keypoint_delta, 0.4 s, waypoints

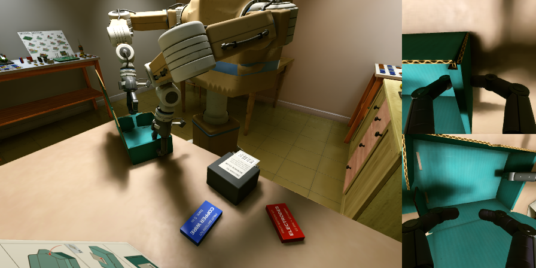R -269 354 684, 10 90 -42, 52 -41 -75, 28, tips 0 -23 130, 0 22 130. L -157 441 553, -25 97 -4, 50 9 -86, 4, tips 0 9 127, 0 -12 131. Base. Camera 465, 1 54 84, 100 -2 0

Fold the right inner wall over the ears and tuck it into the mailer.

R451505591483507542483523536t500500500i500500500 L500501500497500505502501497t500486492i500529476 B500500500
